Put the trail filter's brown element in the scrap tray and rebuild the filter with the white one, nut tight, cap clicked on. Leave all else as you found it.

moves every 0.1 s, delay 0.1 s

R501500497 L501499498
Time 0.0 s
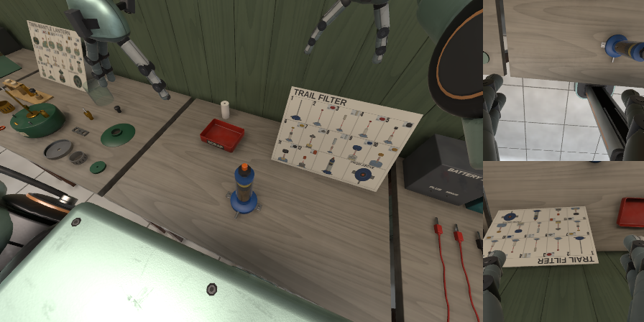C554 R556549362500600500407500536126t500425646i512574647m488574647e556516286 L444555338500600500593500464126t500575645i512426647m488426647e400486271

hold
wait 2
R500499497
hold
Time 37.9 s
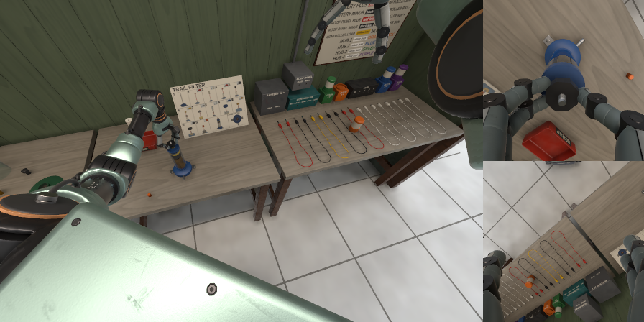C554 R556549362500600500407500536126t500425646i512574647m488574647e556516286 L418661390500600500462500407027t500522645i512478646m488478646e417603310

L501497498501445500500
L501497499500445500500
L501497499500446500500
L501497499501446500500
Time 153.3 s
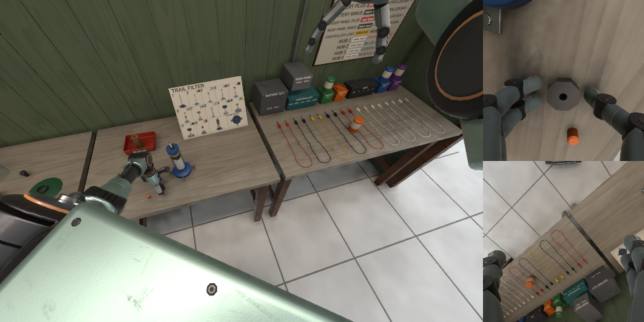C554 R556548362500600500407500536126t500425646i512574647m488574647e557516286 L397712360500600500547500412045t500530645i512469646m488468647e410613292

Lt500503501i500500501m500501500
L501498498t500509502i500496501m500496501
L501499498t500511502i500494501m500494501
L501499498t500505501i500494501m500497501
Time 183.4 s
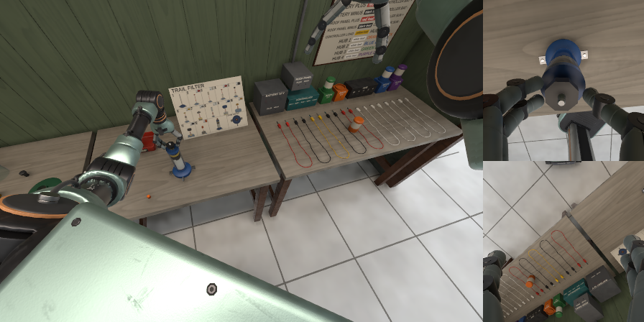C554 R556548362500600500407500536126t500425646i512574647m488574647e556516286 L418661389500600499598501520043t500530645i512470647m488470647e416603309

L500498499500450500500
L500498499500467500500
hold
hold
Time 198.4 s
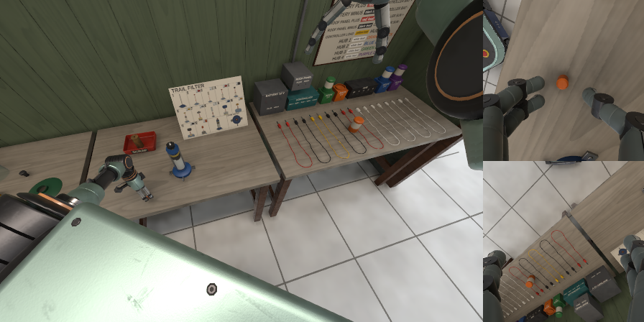C554 R557549362500600500407500536126t500425646i512574647m488574647e557516286 L384705349504600496436505576041t500530646i512471646m488471647e397608283

hold
L500507498t500495500i500504500m500504500
L499514498t500494500i500505500m500505500
L500516498m500505500
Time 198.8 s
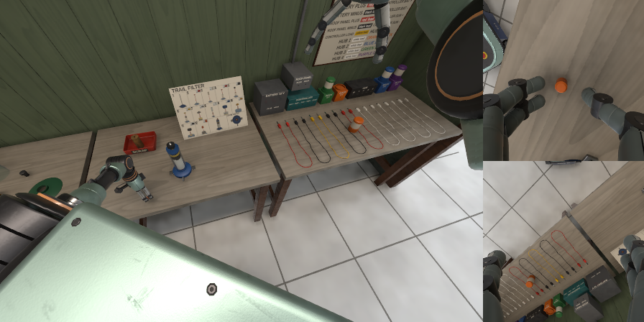C554 R556548362500600500407500536126t500425646i512574647m488574647e557516287 L384708349503600496436505577038t500528646i512473646m488473647e398608284

L501511499t500497499i500502500m500502500
L501506499t500493498i500505499m500505499
Lt500500499i500501500m500501500
Lt500502501
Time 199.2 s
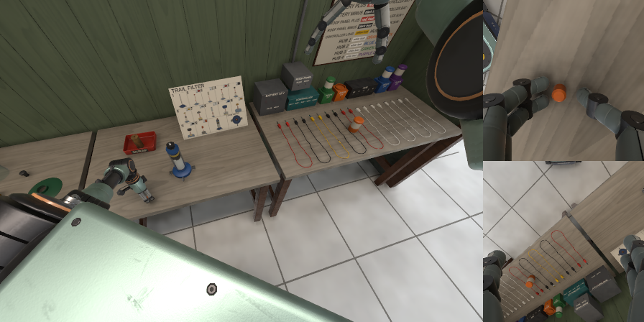C554 R556549362500600500407500536126t500425646i512574647m488574647e557516286 L383712350503600496436505577027t500522645i512477646m488477646e402610288

hold
Lt500499501i500503500m500503500
Lt500497501i500504500m500504500
Li500504500m500505500
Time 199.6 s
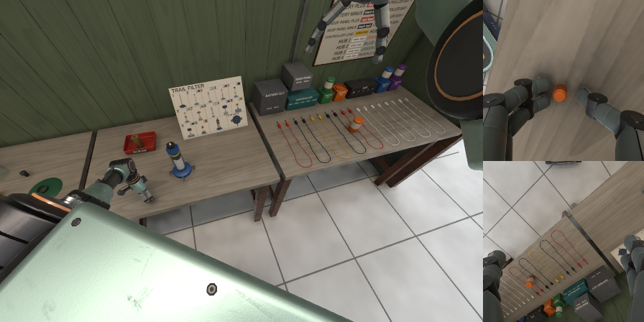C554 R556549362500600500407500536126t500425646i512574647m488574647e556516287 L383712350503600496436504577026t500522645i512478646m488478646e402610288

Lt500496500i500504500m500504500
Lt500496500i500504500m500504500
Lt500495500i500504500m500504500
Li500504500m500504500
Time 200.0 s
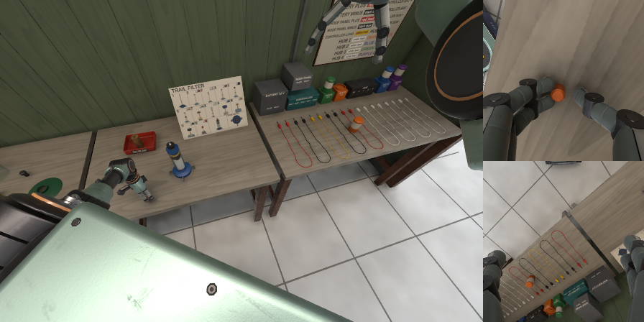C554 R556549362500600500407500536126t500425646i512574647m488574647e557516286 L383712350502600497436504577018t500518645i512483646m488483646e402610288

Lt500496500i500504500m500505500
Lt500495500i500504500m500505500
Li500504500m500505500
Lt500495500i500504500m500505500
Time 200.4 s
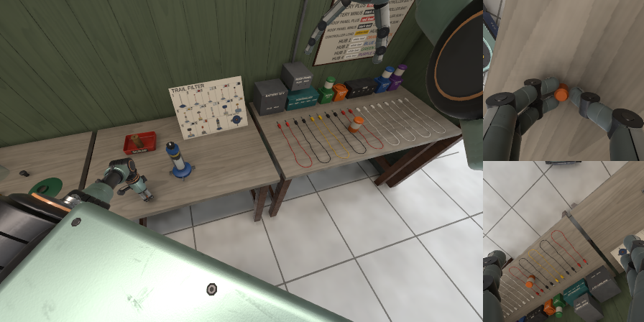C554 R556549362500600500407500536126t500425646i512574647m488574647e557516286 L383712350502600497436504577009t500514645i512487646m488488647e402610288

Lt500499500i500501500m500501500
Lt500496498i500502499m500503499
Lt500493496i500505497m500505497
L501499497t500491496i500506497m500506497
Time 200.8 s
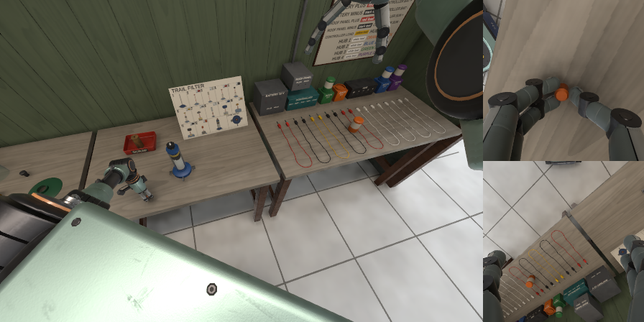C554 R556549362500600500407500536126t500425646i512574647m488574647e557516286 L383712350502600497436504577007t500513646i512488647m488489647e402610288

L501494497
L501486498
L502472500
L504460502i500506498
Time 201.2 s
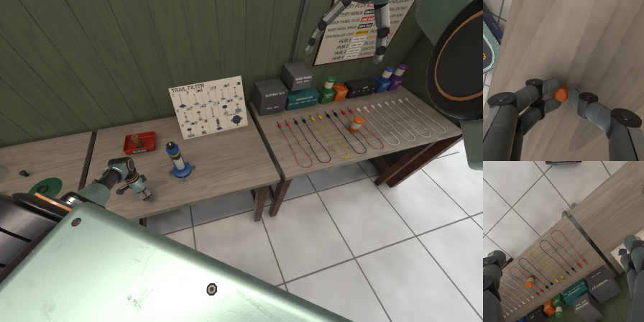C554 R556549362500600500407500536126t500425646i512574647m488574647e557516286 L384709349503600496436505577006t500512645i512489646m488490646e400609286

L509451508
L514449514500500499500
L520451521
L524455526
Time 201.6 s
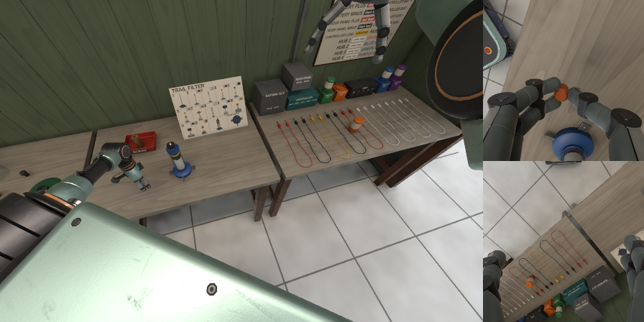C554 R557548362500600500407500536126t500425646i512574647m488574647e557516287 L388689354503600496436504577005t500512645i512489646m488490646e390602282

L527457530
L528457531
L528459529
L528457530
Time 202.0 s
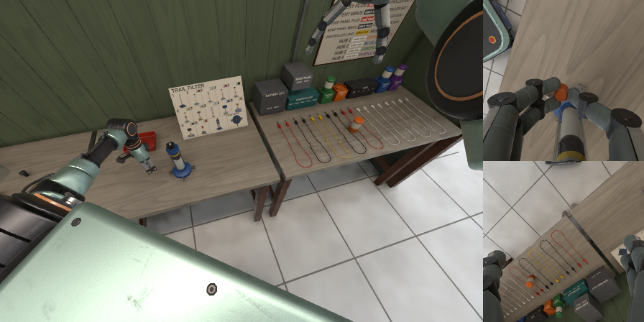C554 R557549362500600500407500536126t500425646i512574647m488574647e557516286 L399672367503600496436505577005t500512645i512489646m488490646e392600289

L527459529
L528459530
L529459531
L527462529
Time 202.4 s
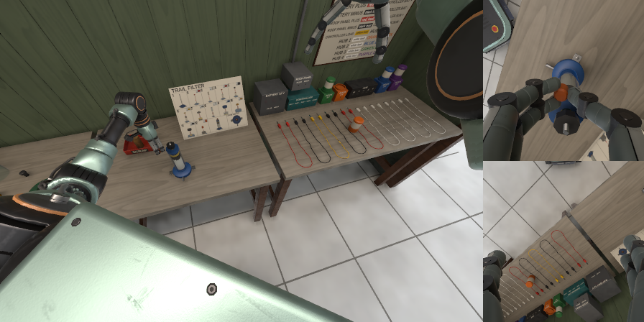C554 R556548362500600500407500536126t500425646i512574647m488574647e557516286 L410655380504600496436505577005t500512645i512489646m488490646e402600301

L521483521
L515504514500501501500
L507513505
L502510500501500500500
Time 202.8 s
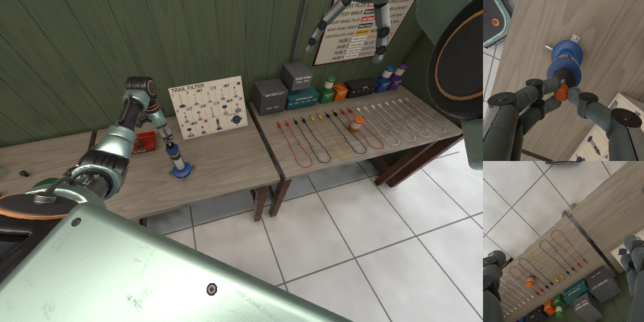C554 R556549362500600500407500536126t500425646i512574647m488574647e556516286 L417650389503600495437505577005t500512645i512489646m488490646e413599311

L499505498
hold
hold
hold
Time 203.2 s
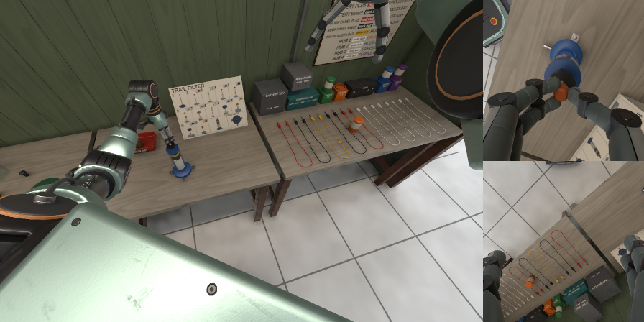C554 R556548362500600500407500536126t500425646i512574647m488574647e557516286 L418653389503600496436505577005t500512645i512489646m488490646e415600311

L502500499
L502501498
L501502498
L500502498
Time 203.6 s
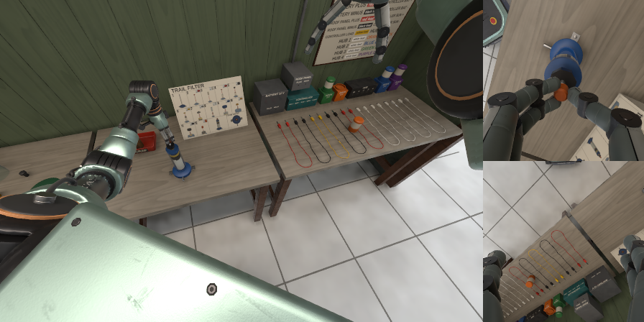C554 R556549362500600500407500536126t500425646i512574647m488574647e556516286 L418653389503600496436505577005t500512645i512489646m488490646e415600311

L500503498
L501503498
hold
hold
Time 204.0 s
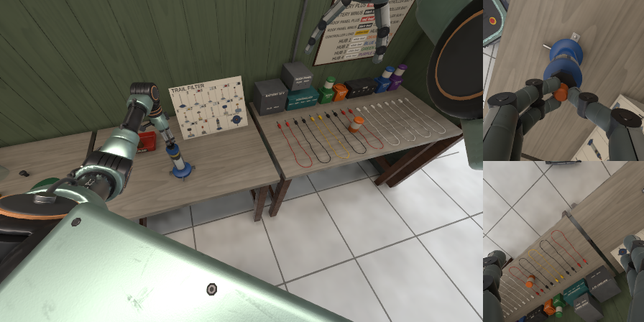C554 R556548362500600500407500536126t500425646i512574647m488574647e556516286 L418655389503600496436505577005t500512645i512489646m488490646e415600311

hold
Lt500487495i500511496m500510496
Lt500480490i500516492m500516492
L500501498t500479490i500517492m500517492
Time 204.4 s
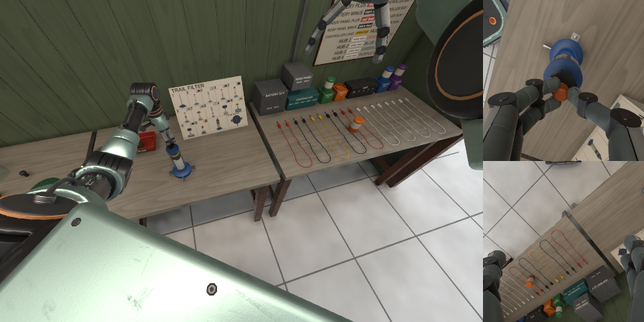C554 R556548362500600500407500536126t500425646i512574647m488574647e556516286 L418655389503600496436505577004t500511645i512489646m488491646e415600311

L500503498i500518492
L501504498
L501504498500500499500
L501506498
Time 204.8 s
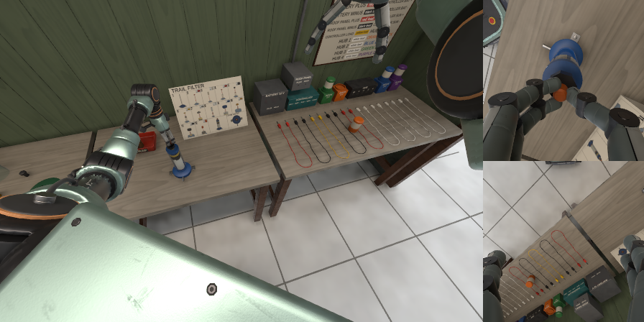C554 R556548362500600500407500536126t500425646i512574647m488574647e556516286 L418656389503600496436505577003t500511644i512489646m488492645e415600311

L501508498
hold
hold
L501501498
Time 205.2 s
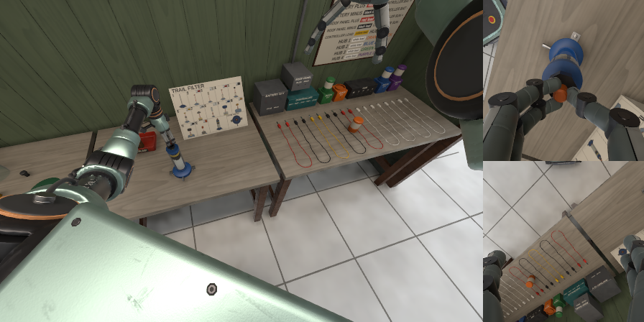C554 R556549362500600500407500536126t500425646i512574647m488574647e556516287 L417657390504600497436505577002t500510644i512490646m488492645e416600312

L501496498
L501496498
hold
hold
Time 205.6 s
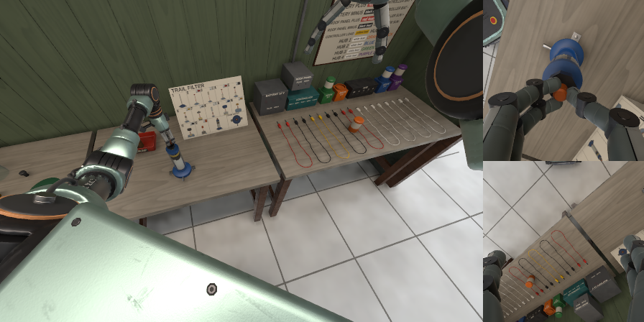C554 R556549362500600500407500536126t500425646i512574647m488574647e557516286 L418656389504600496437506577003t500510645i512489646m488492645e416600311

hold
L501498498t500485492i500513494m500511495
L501499498t500495498i500504499m500504499
Lt500501500i500499500m500499500
Lt500502500i500498500m500498500
Lt500503500i500497500m500497500
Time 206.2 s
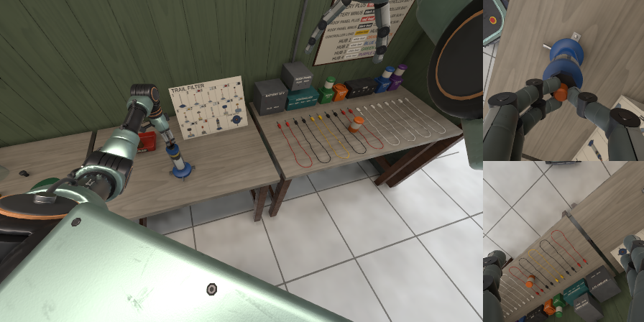C554 R556548362500600500407500536126t500425646i512574647m488574647e556516286 L418656389504600496436506577005t500512645i512489646m488491646e415600311

Lt500503500i500496500m500496500
Lt500513500i500487500m500484500
Lt500514500i500482500m500479500
Li500488500m500485500
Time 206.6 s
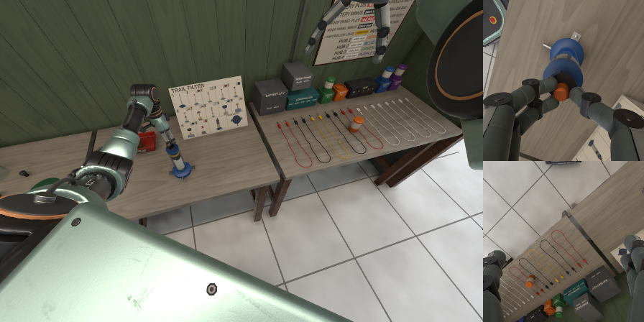C554 R556549362500600500407500536126t500425646i512574647m488574647e556516286 L418656389504600496436506577016t500517645i512483646m488486646e415600311

Lm500493500
hold
L500491499t500509500i500493500m500493500
L501477499t500517500i500484500m500484500
